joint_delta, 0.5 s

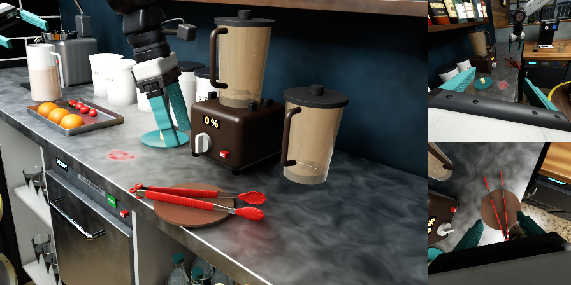R joints 60 9 43 109 147 -52 55, 516 -409 1091, 17 -25 -95, -83 -56 0, 80. L joints 36 5 1 118 62 90 30, 475 171 1219, 29 -93 -24, -92 -21 -32, 110. Camera 75 -927 1343, 67 64 -37, 70 -71 4

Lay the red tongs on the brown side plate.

done
